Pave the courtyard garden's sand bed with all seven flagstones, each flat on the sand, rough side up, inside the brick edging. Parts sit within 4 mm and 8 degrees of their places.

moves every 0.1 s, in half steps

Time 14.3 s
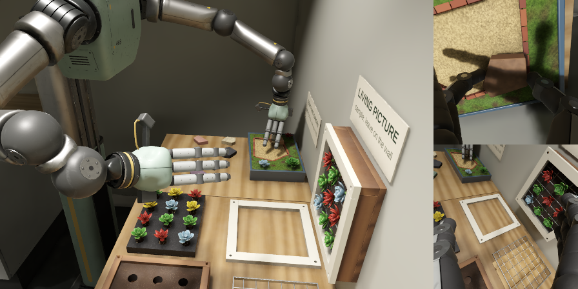C529 R489591391568537563573459446126t500425645i523574647m500574647r477574647e377567388 L562660555500600500540500592051t500536645i523407637m500468647r477407637e507555593

L497514501
L498510503498500499500
L500506504
L500502504501500498500
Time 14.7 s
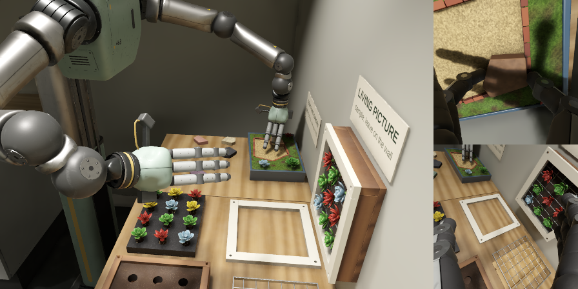C529 R489591391568537563573458446126t500425645i523574647m500574647r477574647e377567388 L562663555500600499540501592051t500536645i523407637m500468647r477407637e507557592

L499502502504500498500
L499502502506500497500
L496502502506500497500
L496500502
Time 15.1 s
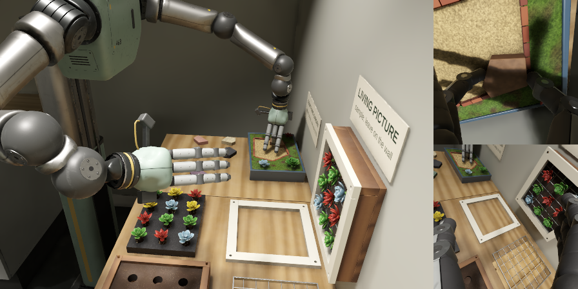C529 R489591391568537563573459446126t500425645i523574647m500574647r477574647e377567388 L562663555502600503540496592051t500536645i523407637m500468647r477407637e507557591

hold
hold
hold
L497500501t500496500m500506499
Lt500499500m500502500
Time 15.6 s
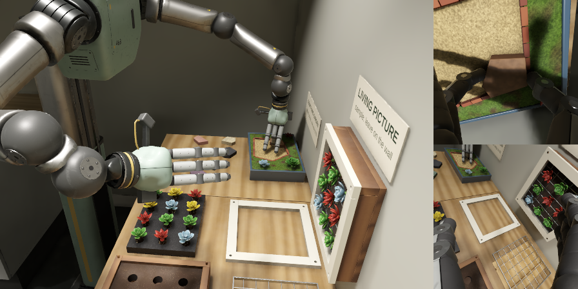C529 R489591391568537563573459446126t500425645i523574647m500574647r477574647e377567388 L562664555502600503540496592051t500536645i523407637m500467647r477407637e507557590

L498496503t500501500m500499500
L498490503
L498476503t500501500m500499500
L495464501500502500500t500501500m500499500
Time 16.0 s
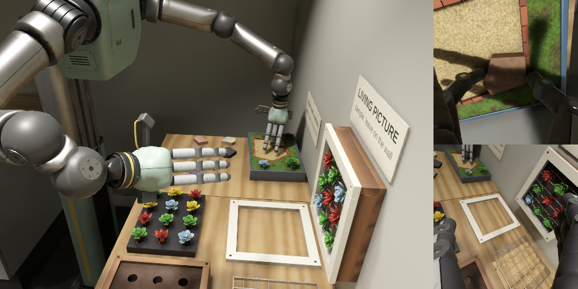C529 R489591391568537563573459446126t500425645i523574647m500574647r477574647e377567388 L562662555502600503540496592053t500537645i523407637m500466647r477407637e507556591

L486470496500514500500t500504500i500496497m500496500r500496497
L476484490499528502500t500501500i500494495m500498500r500494495
L466492482500544500500t500504500i500493494m500495500r500493494
L457494479498556499500i500496497r500496497
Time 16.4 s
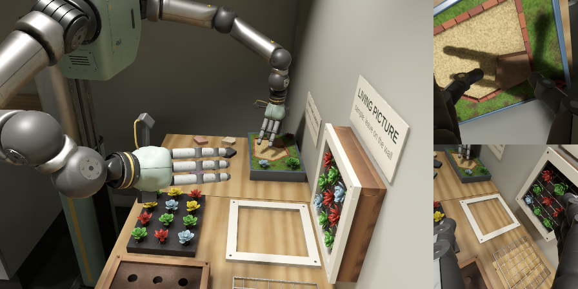C529 R489591391568537563573459446126t500425645i523574647m500574647r477574647e377567388 L558657553503600503557496582058t500539645i523404635m500463647r477404635e507552596

L450496475499564497500t500502500i500496497m500497500r500496497
L448496474499568495500i500496497r500496497e499480521
L446496473499570490500i500496496r500496496
L444496474500568488500
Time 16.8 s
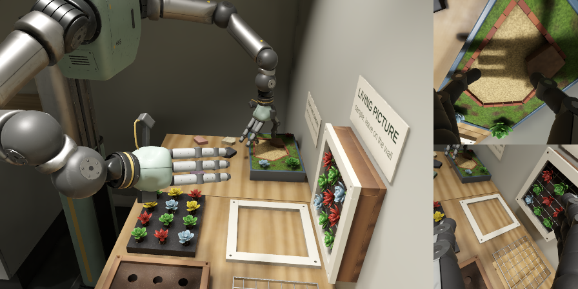C529 R489591391568537563573459446126t500425645i523574647m500574647r477574647e377567388 L547657547508600500589493544062t500541645i523400632m500461647r477400632e507548602

L445498472501568487500
L448498474501568482500
L448498474501568479500i500499499r500499499
L445500475502566478500e497490512
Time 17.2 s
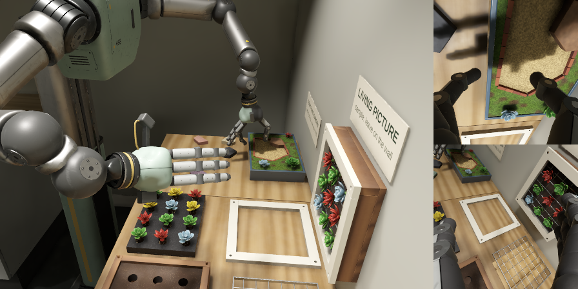C529 R489591391568537563573459446126t500425645i523574647m500574647r477574647e377567388 L536656540519598494598480495062t500541645i523398629m500461647r477398629e506546606

L445500475504566477500e500488507
L445498475505566475500e499492497
L447498476508564475500
L446500473511566477500
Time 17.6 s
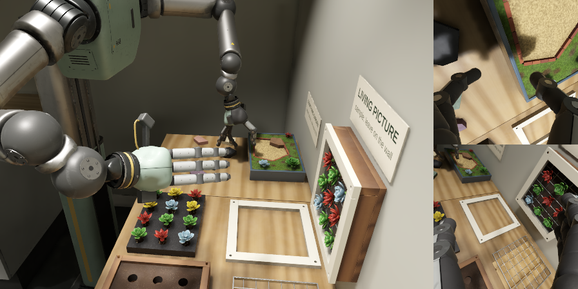C529 R489591391568537563573459446126t500425645i523574647m500574647r477574647e377566388 L526656535531594486582467454062t500541645i523398629m500461647r477398629e506544607

L446500473514566480500e503508488
L446500473516566484500e503514488
L445500472519566488500
L445500472522566494500
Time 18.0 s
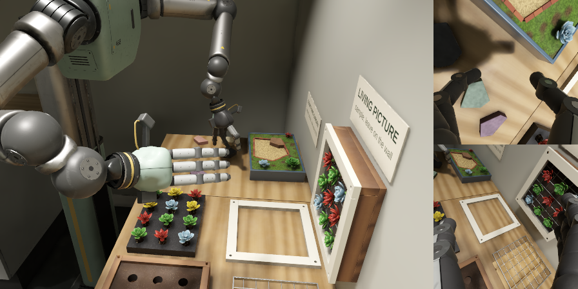C529 R489591391568537563573459446126t500425645i523574647m500574647r477574647e377567388 L514656528535591479539466415062t500541645i523398629m500461647r477398629e507545603

L449500472526566499500e511496453
L450502471526566504500e506504450
L452504472527564509500e509496441
L452504474528564512500e509486429
